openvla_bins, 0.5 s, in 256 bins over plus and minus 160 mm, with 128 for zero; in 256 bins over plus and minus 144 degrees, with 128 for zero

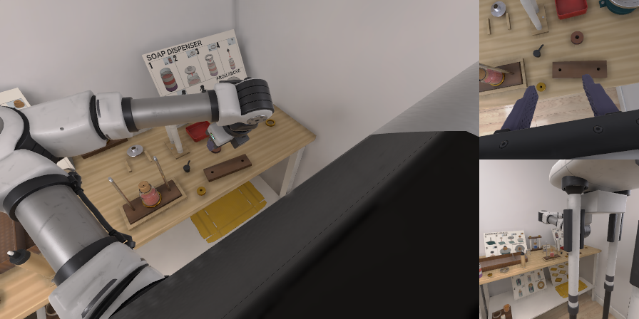R -47 -52 602, -32 23 92, 80 -46 39, 63. Base. Head -36 50. Camera 652, 0 -64 -77

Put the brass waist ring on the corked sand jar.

128 128 128 128 128 128 146 109 64 128 128 128
